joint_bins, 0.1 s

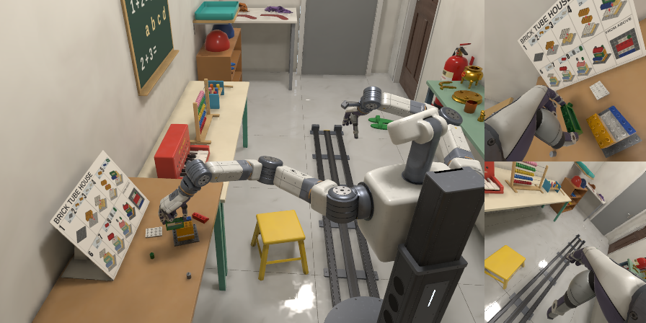R joints 101 22 -74 98 -113 98 -109, 564 -26 234, 0 0 -100, 100 0 0, 96, tips 15 -12 123, 21 106 124, 4 106 125, -13 107 122, -28 104 102. L joints 81 26 73 95 -68 -78 -24, 247 770 137, 0 0 -100, 6 -100 0, 38, tips 15 -10 125, 15 -82 125, 7 -45 63, -10 -42 56, -22 -42 51. Torso joints 498. Base. Camera -811 693 1076, 82 -14 -56, -18 -98 -2

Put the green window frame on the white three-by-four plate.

128 128 128 128 128 128 128 255 128 128 128 128 128 128 128 128 128 128 128 128 128 128 128 125 120 128 128 125 130 138 62 128 128 128 128 128 128 128 128 128 128 128 128 128 128 128 128 128 128 128
